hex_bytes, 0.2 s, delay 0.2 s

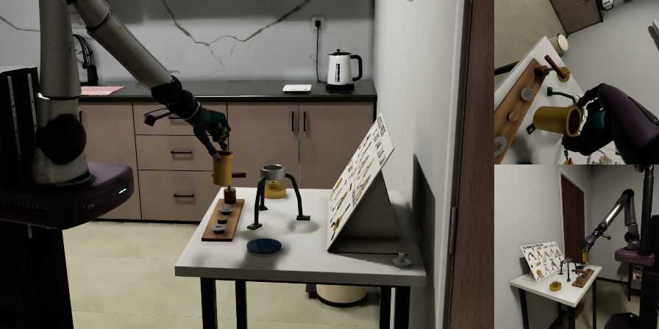R -80 422 1591, 49 86 -16, 30 0 95, 34, tips 16 13 124, 16 79 125, 6 45 62, -10 43 56, -22 42 51. Base. Camera 630, -1 28 96, 100 3 0

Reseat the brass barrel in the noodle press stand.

8837E88A48008077FACD8800800800800800800800800800800800800800800800800800800
